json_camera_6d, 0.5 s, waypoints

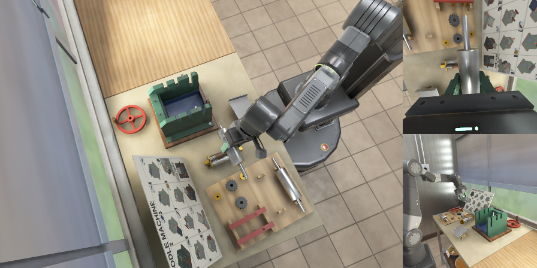R 100 43 932, -27 44 86, -87 27 -41, 43. Base. Camera 1144, -3 -31 -95
{"arm": {"position": [0.100, 0.043, 0.932], "rotation": [0.417, 0.856, -0.305, -0.867, 0.275, -0.415], "gripper": 0.043}, "base": [0.000, 0.000, 0.000]}

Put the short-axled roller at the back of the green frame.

{"arm": {"position": [-0.038, -0.081, 0.965], "rotation": [0.399, 0.867, -0.300, -0.872, 0.258, -0.415], "gripper": 0.033}, "base": [0.000, 0.000, 0.000]}
